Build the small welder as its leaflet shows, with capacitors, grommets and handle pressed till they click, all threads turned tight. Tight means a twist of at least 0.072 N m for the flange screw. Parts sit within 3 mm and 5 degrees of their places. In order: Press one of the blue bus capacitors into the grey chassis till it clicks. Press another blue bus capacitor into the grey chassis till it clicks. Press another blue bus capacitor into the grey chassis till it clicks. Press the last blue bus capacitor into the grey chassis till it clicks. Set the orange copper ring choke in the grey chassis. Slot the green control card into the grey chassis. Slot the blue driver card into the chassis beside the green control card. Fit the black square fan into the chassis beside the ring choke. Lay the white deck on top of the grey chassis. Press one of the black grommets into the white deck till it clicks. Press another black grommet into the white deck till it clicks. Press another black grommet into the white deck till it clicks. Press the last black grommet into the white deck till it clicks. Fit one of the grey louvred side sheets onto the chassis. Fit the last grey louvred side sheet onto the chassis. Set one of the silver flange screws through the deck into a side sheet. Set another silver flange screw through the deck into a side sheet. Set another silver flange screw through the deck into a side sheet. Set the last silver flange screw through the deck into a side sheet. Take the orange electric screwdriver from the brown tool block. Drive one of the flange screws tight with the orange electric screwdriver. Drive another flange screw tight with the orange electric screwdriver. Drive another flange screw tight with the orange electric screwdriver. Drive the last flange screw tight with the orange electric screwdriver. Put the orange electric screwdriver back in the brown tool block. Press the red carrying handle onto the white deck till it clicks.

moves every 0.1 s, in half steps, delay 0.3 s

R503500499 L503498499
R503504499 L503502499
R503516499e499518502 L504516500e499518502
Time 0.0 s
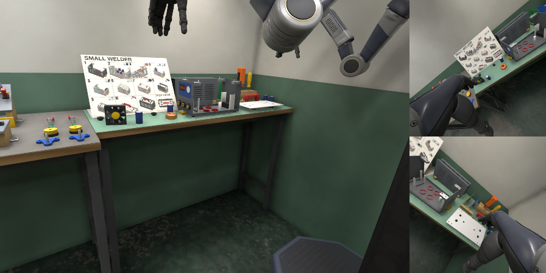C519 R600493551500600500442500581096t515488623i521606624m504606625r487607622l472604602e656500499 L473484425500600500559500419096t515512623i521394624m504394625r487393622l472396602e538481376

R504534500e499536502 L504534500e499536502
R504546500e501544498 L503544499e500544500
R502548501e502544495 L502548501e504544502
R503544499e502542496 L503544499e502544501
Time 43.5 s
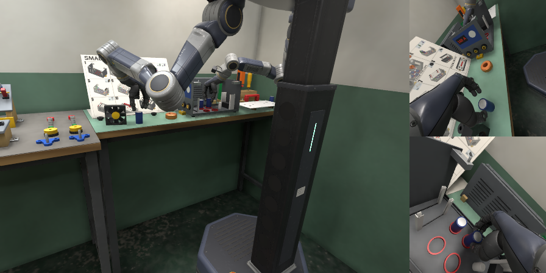C519 R506556563497600501426497567022t516529624i524566625m507565625r490543556l478541551e603518565 L430553484500600500455500411042t515481625i523425625m507424625r490460566l478461560e469525415

R504518501
R504522501e503500499
R504526501
R504528501t503532487i498485495m499486494
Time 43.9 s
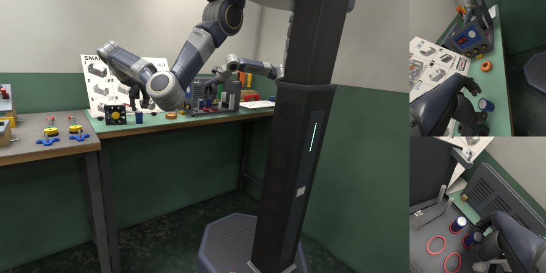C519 R506557564496600501426497567022t516528624i524565625m506564624r490543556l478541551e604518564 L430553483500600500455500411042t515481625i523425625m507424625r490460566l478461560e469525415

R504530500
R504530501
R506532502
hold
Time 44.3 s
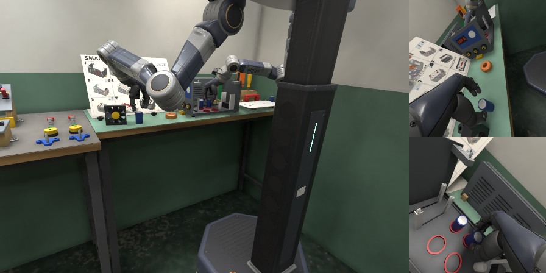C519 R506558563496600501426496567021t515528623i525565625m506564624r490543556l478541551e604518564 L430553483500600500455500411042t515481625i523425625m507424625r490460566l478461560e469525415

R506524500
hold
hold
R503514499
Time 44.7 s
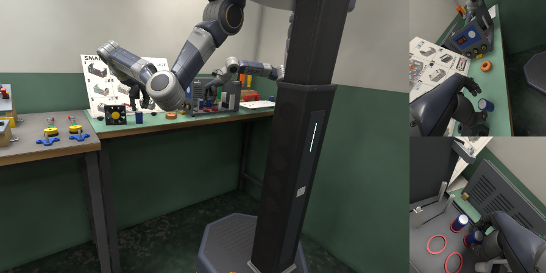C519 R506559564496600501426496567020t514529623i525566625m505563623r490543556l478541551e604519564 L430553483500600500455500411042t515481625i523425625m507424625r490460566l478461560e469525415

R501506496t503524492i497489497m500491497
R500504496t501508498i499496499m500497499
Rt500499500i500501500m500501500
R501506496t500498500i501502500m500502500
Rt501497500i500503500m500503500
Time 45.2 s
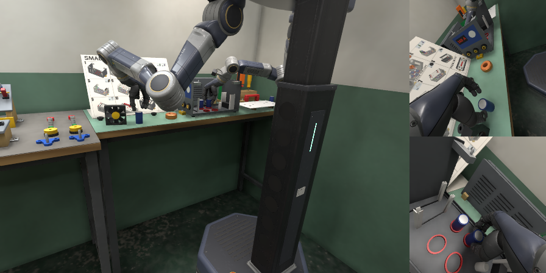C519 R506559564497600501426497567022t514528623i525566625m505563624r490543556l478541551e604519564 L430553484500600500455500411042t515481625i523425625m507424625r490460566l478461560e469525415

Rt501496500i500504500m500504500
Rt501495500i499504500m501506500r500499502l500499504
Ri499502500m501506501r500498506l500499503
Rt501498500m501503501r500499504l501498506
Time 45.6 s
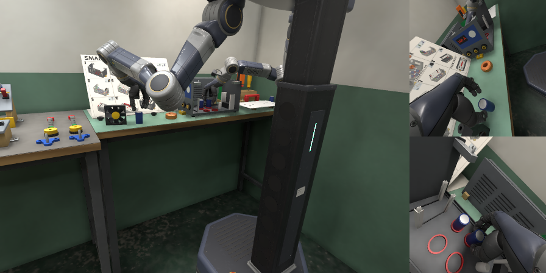C519 R506560563497600500426498567028t514525623i525569625m505567624r490543556l478541551e603519564 L429553484500600500455500411042t515481625i523425625m507424625r490460566l478461560e469525415

Rt501499501l500500503
Ri499500501r500500502l500500503
Rt500500501l500500502
Rr500500502
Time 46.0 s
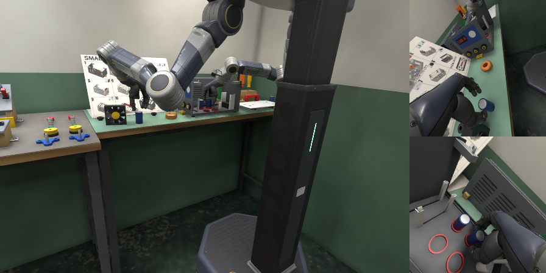C519 R506560563497600501426498567035t515522624i524572625m506572625r490541561l478540556e603519564 L430553484500600500455500411042t515481625i523425625m507424625r490460566l478461560e469525415

R503494499t500497500i500503500m500504501r500500502l501500502 L503502499
R503474499r500500502 L501514496
R503450499r500500502l501500501e491480518 L500528496
R502424501m500501500e483468526 L501530496
R502404501i500501500r500499501l500499501e477460530 L503526499t500495500i500503500m500504500
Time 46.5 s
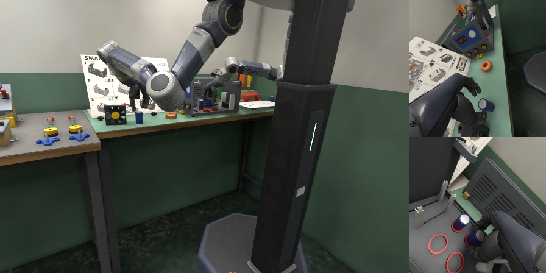C519 R506559563497600501426498567038t515520625i524573626m506573625r490541564l478540558e603518564 L430554484500600500455500411042t515481625i523425625m507424625r490460566l478461560e470526415

R503396499r500499501e472454532 L503514499i500504500m500505500
R504394500e470450531 L501504498t500495500i500504500m500505500
R509394504501500498500e473446530 Lt500495500i500504500m500505500
R519400512e483446526 Lt500496500i500504500m500505500
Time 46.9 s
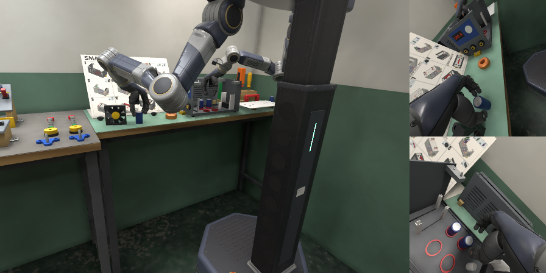C519 R506541563497600501426497567042t515518624i524575626m506575626r490541565l479539560e599510571 L429560483500600500455500411038t515479625i523426625m507426625r490460566l478461560e472527416

R541420527504500495500 Lt500496500i500504500m500505500
R563444541507500494500 Lt500496500i500504500m500502500
R579478549507500492500 Lt499500500i500504501m500499500
R586508554508500490500e587506487 Li500504500
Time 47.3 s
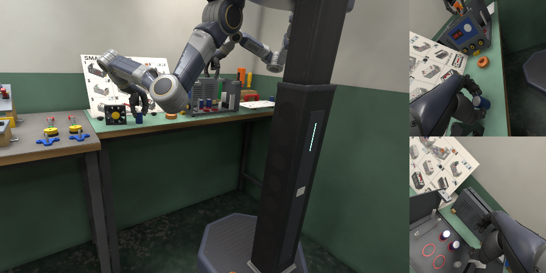C519 R509518565498600502426498567042t515518624i524575626m506575626r490540566l478539560e596499576 L429560483500600500455500411027t515474625i523431625m507432625r490460566l478461560e472527416

R588524555510500491500e593510477 Li500502500m500500499
R586530554510500491500 Lt501486497i499504499m500507498r500500499l501500499
R584532553510500491500 Lt503477493i499507497m499511496r500500497l501500497
R584532553510500491500 Lt503480494m499509497
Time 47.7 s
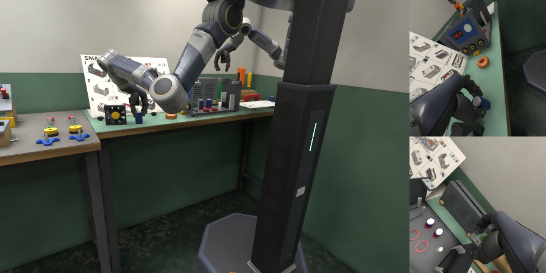C519 R526515577505600508426498567042t515518624i524575626m506575626r490540566l478539560e615499574 L429560483500600500455500411026t515475625i524435626m507431626r490460566l478461560e472527416

R584532553508500490500e578514450 Lt502479493i499509497m499511496r500500497
R584532553508500490500e575508448 L503496499t502477492i499511496m500513495r500500497l501499497
R584532553510500491500e565510444 L503482499
R584532553510500491500e557512443 L501464498i498511497r500500497
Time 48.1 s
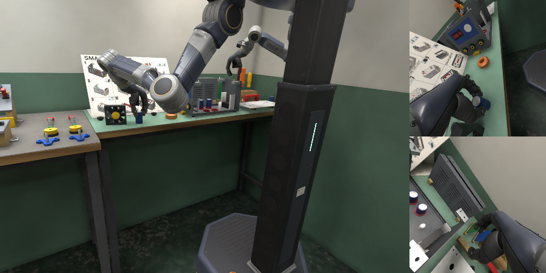C519 R547523591512598516425499567042t515518624i524575626m506575626r490540566l478539560e633504563 L429560483500600500455500411022t516471624i524435625m506433625r490460563l479461557e472527416

R584530553509500493500e551508443 L501440498r500500497l500500498
R584530553509500493500 L504422501
R584532553510502491500 L509410506500502500500t502476491i499512496m499513495r500499497l500500498
R584532555510502491500 L518408514500504500500t502473489i498513495m499515494l500499498e460464499
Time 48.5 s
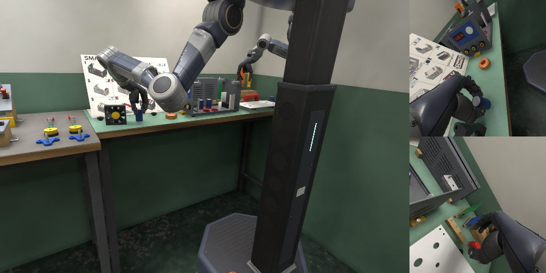C519 R564530602518596522425499566042t515518624i524575626m506575626r490540566l478539560e647506550 L429554483500600500455500411021t516471624i524435625m507433625r490460560l479460554e469525415

R584532555508500490500 L539420531500508500500t503470488i498515495m499516493e463470507
R584532553508500490500 L559438545500512500500t503469487m499517493r499499499e468478515
R584532553510500491500 L570454556501514498500i498515495l500499499e468472511
R584532553510500491500 L574462558501514498500r500498499e465470516
